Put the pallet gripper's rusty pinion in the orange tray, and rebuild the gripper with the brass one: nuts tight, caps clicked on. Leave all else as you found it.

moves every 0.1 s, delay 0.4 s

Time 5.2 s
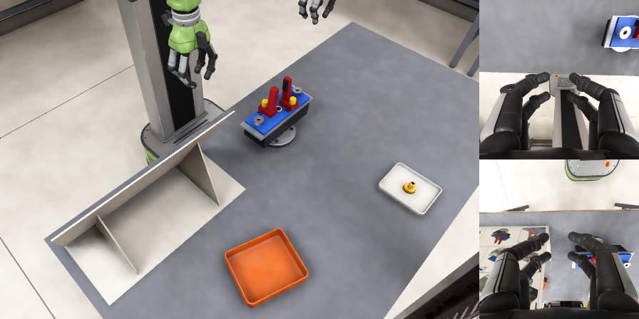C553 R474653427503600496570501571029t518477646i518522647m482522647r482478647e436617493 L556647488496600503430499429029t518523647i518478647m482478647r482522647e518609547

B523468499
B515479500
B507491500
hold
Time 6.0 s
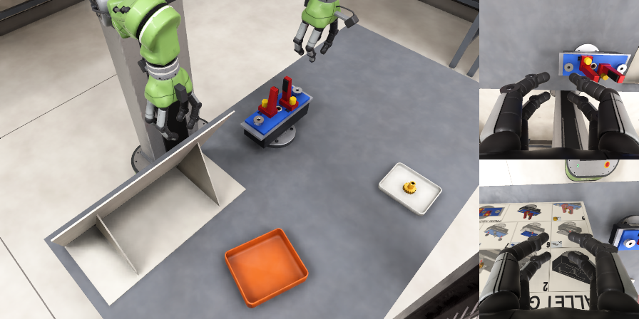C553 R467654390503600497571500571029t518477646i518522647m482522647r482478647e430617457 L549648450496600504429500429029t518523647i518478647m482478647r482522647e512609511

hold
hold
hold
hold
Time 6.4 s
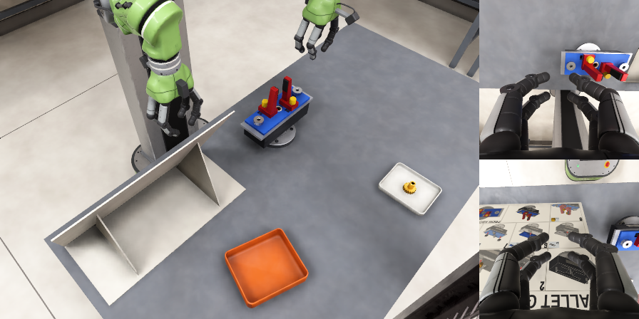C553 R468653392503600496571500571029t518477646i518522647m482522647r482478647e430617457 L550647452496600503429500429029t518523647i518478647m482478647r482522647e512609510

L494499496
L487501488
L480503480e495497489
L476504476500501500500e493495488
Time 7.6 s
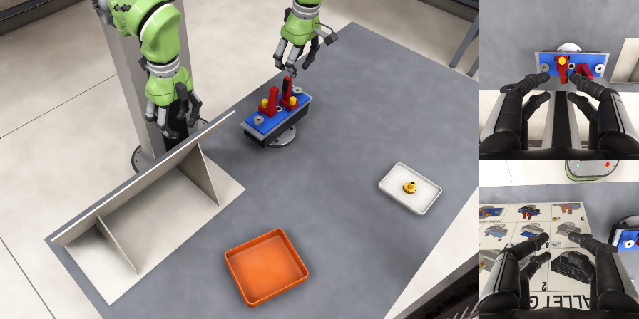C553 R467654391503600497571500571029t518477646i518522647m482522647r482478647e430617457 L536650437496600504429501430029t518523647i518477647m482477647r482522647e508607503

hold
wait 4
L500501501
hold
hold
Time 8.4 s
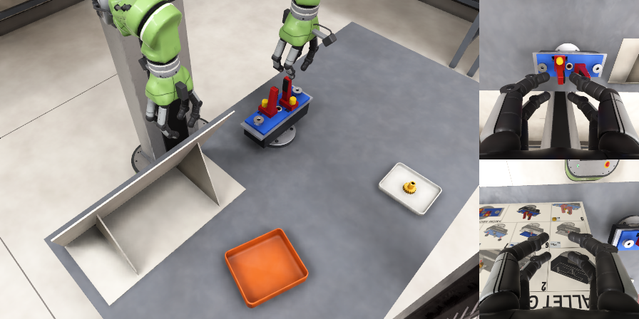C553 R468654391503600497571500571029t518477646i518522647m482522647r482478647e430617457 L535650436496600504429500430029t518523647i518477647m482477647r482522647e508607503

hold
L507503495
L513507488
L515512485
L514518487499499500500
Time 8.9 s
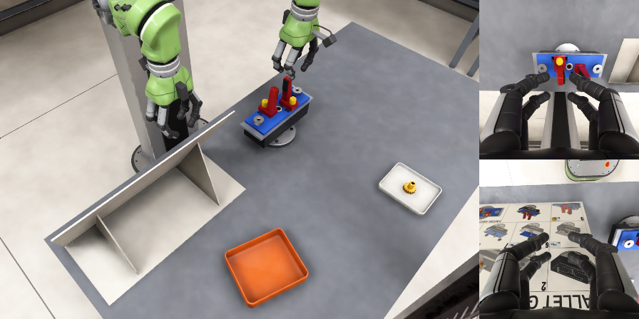C553 R468654391503600497571500571029t518477646i518522647m482522647r482478647e430617457 L536651436496600504429500430029t518523647i518477647m482477647r482522647e508607503

L508528493
L502535499
L499535503
L499531503
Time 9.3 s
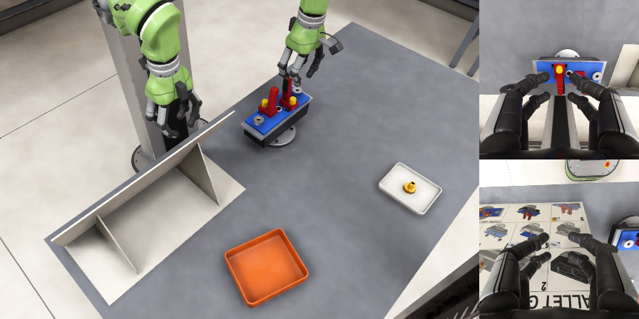C553 R467654391503600497571500571029t518477646i518522647m482522647r482478647e430617457 L540654432496600504429500430029t518523647i518477647m482477647r482522647e511608498

L499523503
L500515502
L500507501
hold
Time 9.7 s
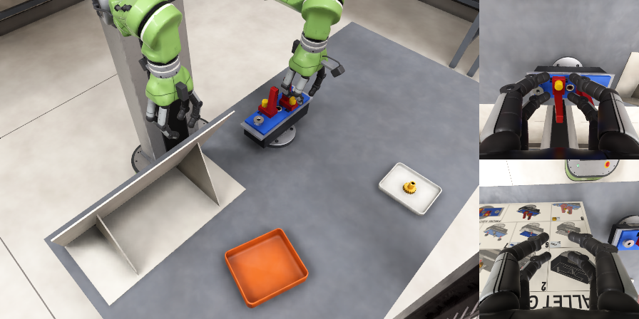C553 R468654391503600497571500571029t518477646i518522647m482522647r482478647e430617457 L542667430496600504429500429029t518523647i518477647m482477647r482522647e512614497

hold
hold
hold
hold
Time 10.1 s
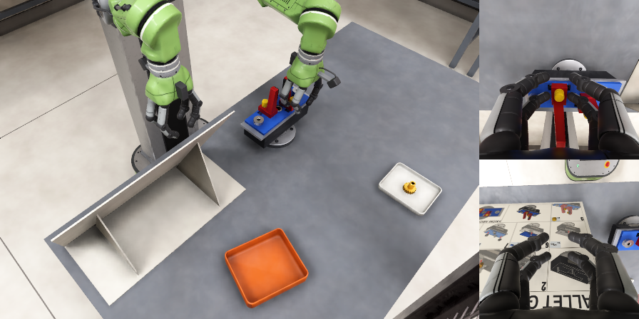C553 R468654391503600497571500571029t518477646i518522647m482522647r482478647e430617457 L542675430496600504430500429029t518523647i518477647m482477647r482522647e511617498

hold
Lt500495500i500505500m500505500r500495500
hold
Lt500495500i500506500m500506500r500495500
Lt500495500i500506500m500506500r500494500
Lt500495500i500506500m500506500r500494500
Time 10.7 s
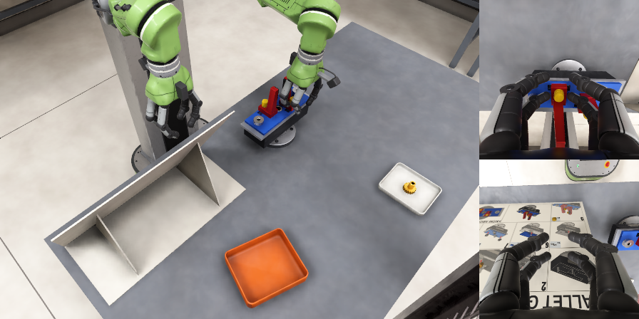C553 R468654391503600497571500571029t518477646i518522647m482522647r482478647e430617457 L542675430496600503429500429029t518522647i518478647m482478647r482522647e511617498

Lt500495500i500506500m500506500r500494500
Lt500495500i500506500m500501499r500500499
Lt500495500i500506500r500500499
Lt500495500i500506500
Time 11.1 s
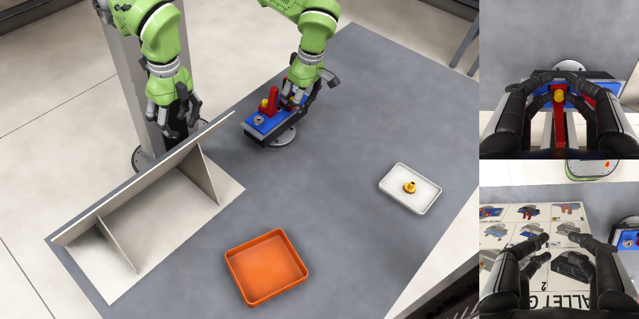C553 R468654391503600497571500571029t518477646i518522647m482522647r482478647e430617457 L542675430496600503429500429014t518515647i518485647m482484647r482516647e511617498

Lt500495500i500505499
Lt500498499i500504498m500505498r500495498
Lt500493496i500512494m500514495r500486495
Lt500486492i500522487m500524489r500476489
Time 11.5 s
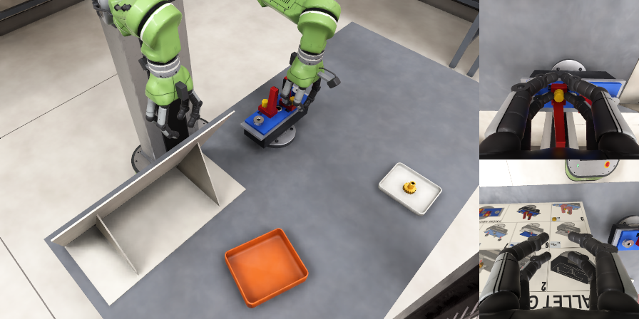C553 R468654391503600497571500571029t518477646i518522647m482522647r482478647e430617457 L542675430496600503429500429001t518509647i518492647m482484647r482516647e511617498

Lt500482490i500527483m500529485r500471485
Lt500483490r500471485
hold
hold
hold
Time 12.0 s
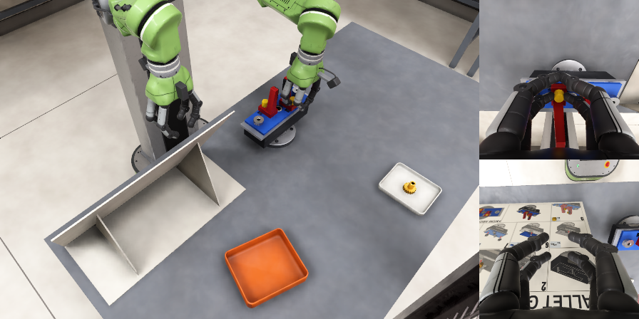C553 R468654391503600497571500571029t518477646i518522647m482522647r482478647e430617457 L542675430496600503429500429000t518506646i518495646m482486646r482514646e511617498

L500496502
L500493502
L500490501m500528485
L499490501
L499495502
hold
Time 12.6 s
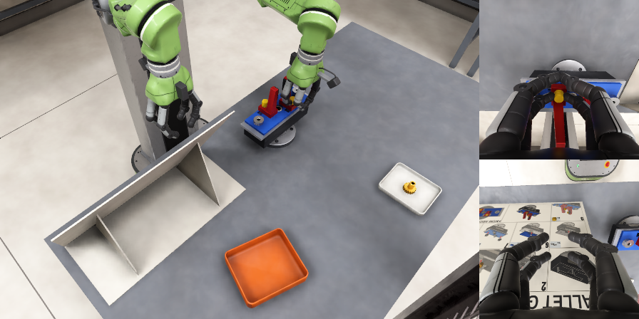C553 R468654391503600497571500571029t518477646i518522647m482522647r482478647e430617457 L542675430496600503429500429000t518505645i518495646m482486646r482514646e511617498

hold
hold
hold
R504497507 L502496504
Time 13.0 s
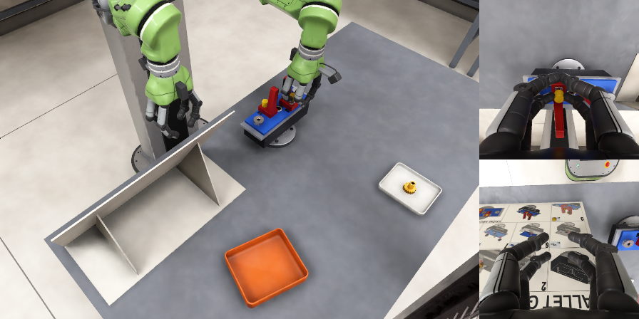C553 R467654391503600497571500571029t518477646i518522647m482522647r482478647e430617457 L542671430496600503429499429000t518505645i518495646m482487646r482514646e511616498

R510496513e501495505 L507492507
R516495519e502494507 L515494514
R520495523 L523497521
R525495526 L528499530
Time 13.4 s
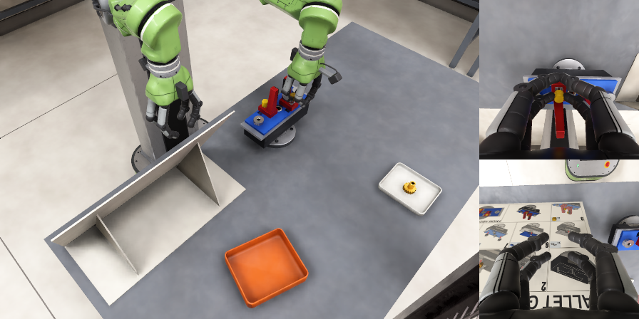C553 R468654391503600497571500571029t518477646i518522647m482522647r482478647e430617457 L542671430496600503429500429000t518505645i518495646m482487646r482514646e511616498

R530495527 L530499538
R532495526 L528500544
R533495524 L525500547
R534495523 L522499548
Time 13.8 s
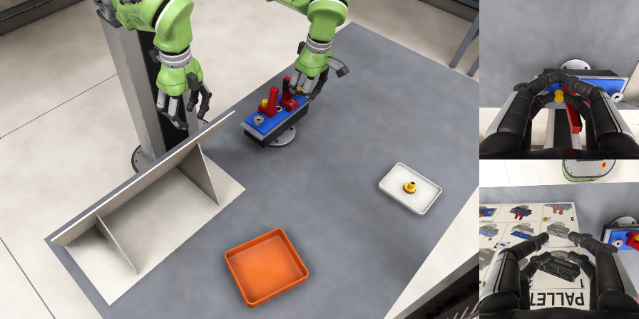C553 R474652397503600496571500571029t518477646i518522647m482522647r482478647e430616460 L548670435496600503429500429000t518505645i518495646m482487646r482514646e514616501

R535496522e516494498 L521500548
R535498521e517494498 L521503547
R535499521e518496499 L520508545
R535500520e519496499 L516517537
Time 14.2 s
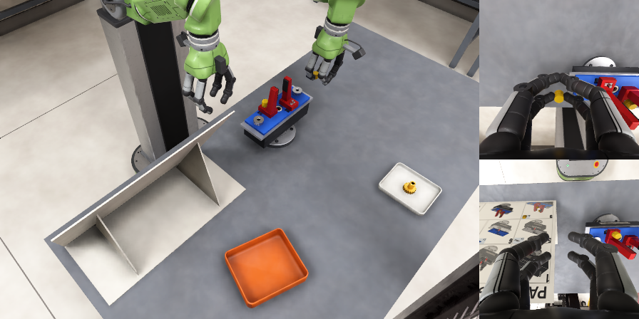C553 R488650408503600496571501571029t518477646i518522647m482522647r482478647e434616461 L560669452496600502430499429000t518505645i518495646m482487646r482514646e516618511

R534501520 L512528528
R531500519 L507540517
R527500516 L503546508
R521500513 L499546502
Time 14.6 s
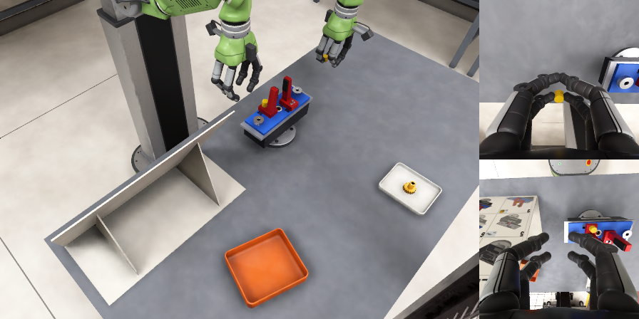C553 R503650417503600496571501571029t518477646i518522647m482522647r482478647e442613460 L570671472496600502429499429000t518505645i518495646m482487646r482514646e515620522

R516500511500499499500 L498541500
R511499508 L498532500
R506499505 L498523500
R502499503 L499515500
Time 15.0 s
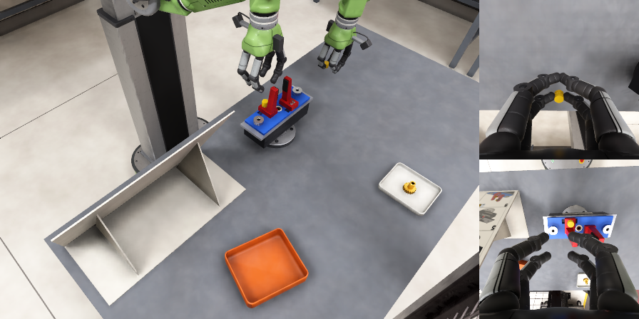C553 R517650424502600496571501571029t518477646i518522647m482522647r482478647e450612460 L574687480495600503429499429000t518505645i518495646m482487646r482514646e515626525

L498510500
L499505500
hold
L499500500
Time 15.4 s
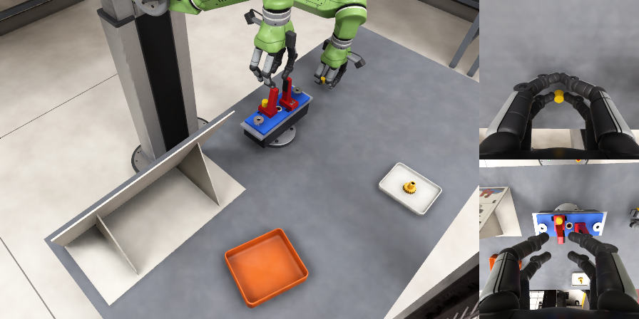C553 R523650428503600496570501571029t518477646i518522647m482522647r482478647e454612460 L574701480496600504429499429000t518505645i518495646m482487646r482514646e515630525

R499500500
hold
hold
hold
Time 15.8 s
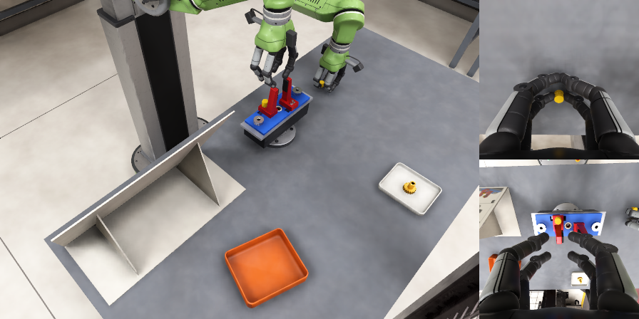C553 R523650428503600496570500571029t518477646i518522647m482522647r482478647e454612460 L573704480496600503429499429000t518505645i518496645m482487646r482514646e515631525

hold
hold
R499501499
hold
R499501499
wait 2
R494501504
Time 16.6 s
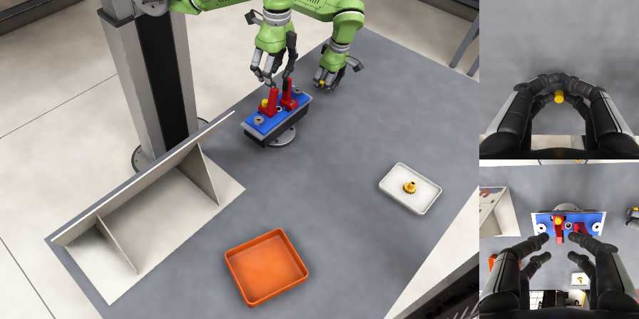C553 R523651428503600496570500571029t518477646i518522647m482522647r482478647e454613460 L573704480496600503429499429000t518505645i518496645m482487646r482514646e515631525

R489504509 L499500500501499500500t500488493i500520488m500523488r500476488
R485506512 Lt500501498i500503496m500509495r500491495
R484508513 L499500500500500500500t500514501i500486501m500495500r500505500
R487512512 Lt500516502i500482502m500491501r500508501
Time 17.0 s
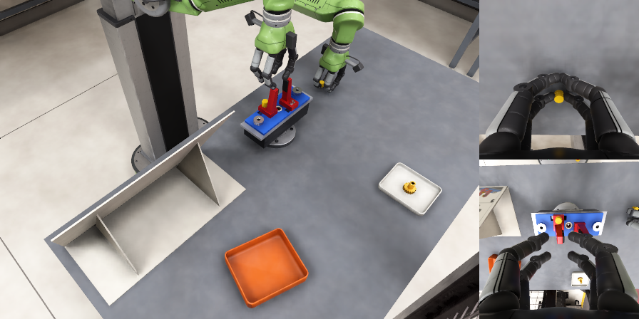C553 R523651428503600496570500571029t518477646i518522647m482522647r482478647e454613460 L574704480496600503429499429000t518505645i518496645m482487646r482514646e515631525

R492516508 L499498501t500514502m500491501r500509501
R496522503500501500500 L499490501t500509502i500490502m500494501r500506501
R499527501 L499480500t500505501i500493501m500498500r500502500
R499528500 L496467500t500501500i500498500
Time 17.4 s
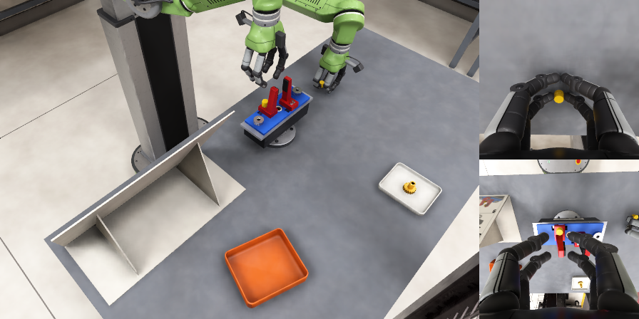C553 R517654433504600496570500571029t518477646i518522647m482522647r482478647e448616463 L574704480496600504430500429007t518513645i518490645m482484646r482517646e516631525

R499526500 L492458501500500499500t500498500
R498521500 L488452501499500499500
R498516500 L485450502499500499500t500499500i500501500
R499511500 L485450502499500499500
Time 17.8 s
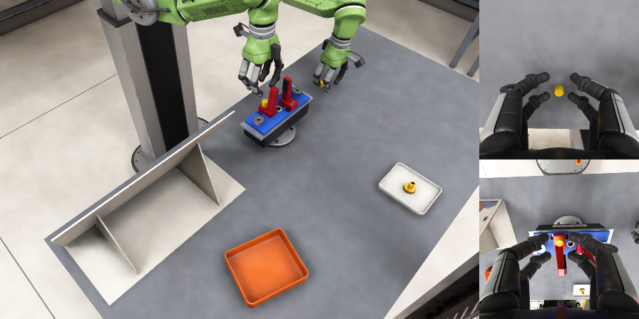C553 R516664434503600496571500571029t518477646i518522647m482522647r482478647e445622465 L573699480496600503430500429032t518525647i518476647m482477647r482523647e515630525

R499508500 L486453501499500499500
R499504500 L488461500
L491468500500500500500e497479501
L493477500e497480501
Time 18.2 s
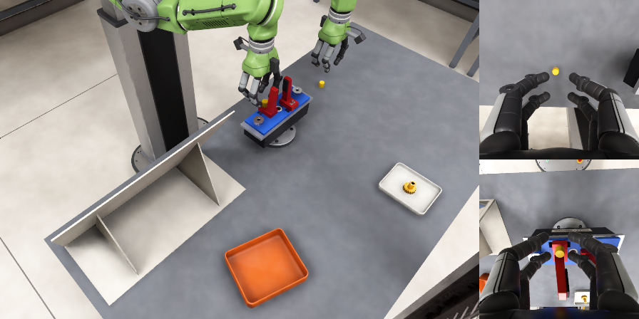C553 R516673434503600496571500571029t518477646i518522647m482522647r482478647e444626465 L569678481499600501430500429030t518523647i518477647m482477646r482523647e511627528

L495485501e499486501
L497493501
hold
hold
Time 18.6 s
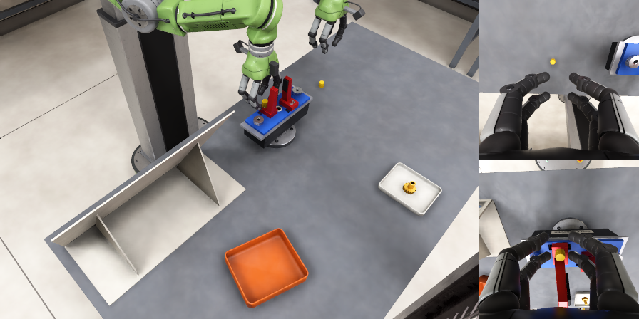C553 R516675434503600496571500571029t518477646i518522647m482522647r482478647e444627465 L565663481500600500430500429029t518523647i518477647m482477646r482523647e507620530

hold
hold
hold
hold
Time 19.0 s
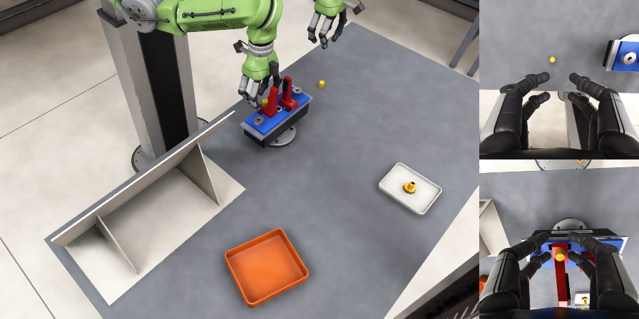C553 R516675434504600496571500571029t518477646i518522647m482522647r482478647e444627465 L564660481500600500430500429029t518523647i518477647m482477646r482523647e507616530

L498499500
hold
L498499500
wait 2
Rt500502500i500497500m500497500r500503500
Rt500504500i500495500m500495500r500505500
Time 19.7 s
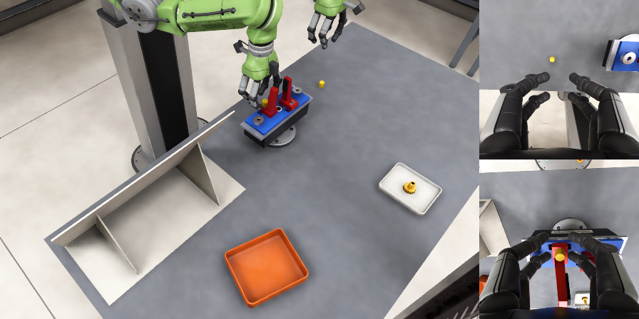C553 R516675434504600496571500571029t518477646i518522647m482522647r482478647e444627465 L563660481500600500430500429029t518523647i518477647m482477646r482523647e507616530

Ri500494500m500494500r500506500
Rt500504501i500494500m500494500r500506500
Rt500504501i500494500m500494500r500506500
Rt500505500i500494500m500499500r500506500
Rt500506499i500494499m500500499r500501499
Rt500506500i500494500
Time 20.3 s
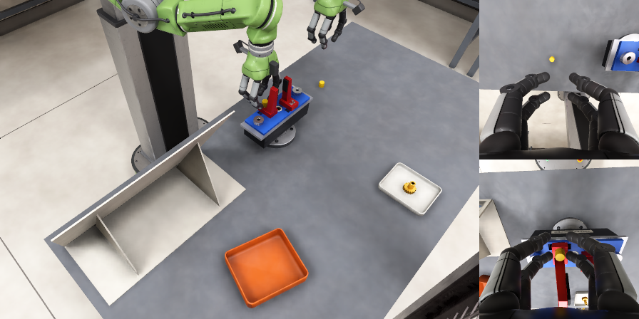C553 R516675434504600496571500571021t518481646i518518647m482518647r482482647e444627465 L563660481500600500430500429029t518523647i518477647m482477646r482523647e507616530

Rt500505500i500495500r500500499
Rt500505500i500495500
Rt500505500
Rt500502499i500497499m500496499r500504499
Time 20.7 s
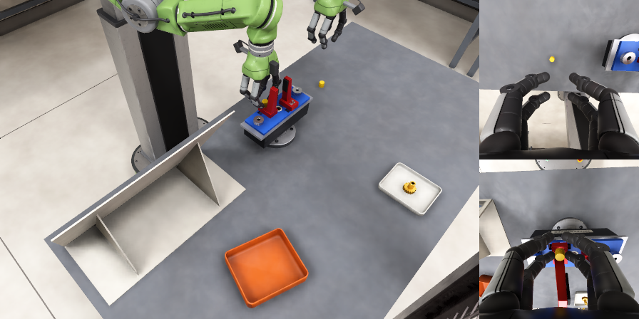C553 R516675434504600496571500571009t518486647i518511647m482517647r482485647e444627465 L563660481500600500430500429029t518523647i518477647m482477646r482523647e507616530

Rt500507496i500488494m500487495r500513495
Rt500514492i500478487m500477490r500522490
Rt500518489i500473482m500471485r500528484
Rr500528485
